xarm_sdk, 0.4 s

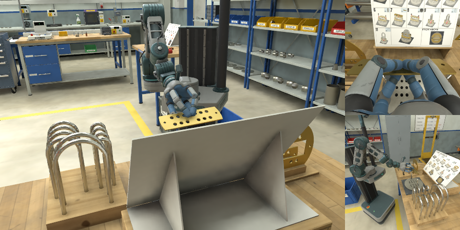R 575 194 214, 68 63 -38, 29 -70 -65, 4, tips 0 -11 156, 11 0 158, 0 12 157, -12 0 157. Base. Camera 1393 470 561, -86 -35 -37, -37 93 -2
arm.set_servo_cartesian([574.8, 194.4, 214.2, -120.0, -41.2, -26.6])
arm.set_gripper_position(23)
arm.move_thumb(0.0, -11.1, 155.6)
arm.move_index(10.7, 0.0, 157.6)
arm.move_middle(0.0, 12.3, 157.2)
arm.move_ring(-12.2, 0.0, 156.6)
base.move(0.0, 0.0, 0.0)

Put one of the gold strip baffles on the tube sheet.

arm.set_servo_cartesian([599.0, 167.8, 181.6, -94.7, -45.1, -44.2])
arm.set_gripper_position(0)
arm.move_thumb(0.0, 8.2, 142.9)
arm.move_index(-24.3, 0.0, 131.5)
arm.move_middle(0.0, -21.0, 132.8)
arm.move_ring(20.4, 0.0, 133.1)
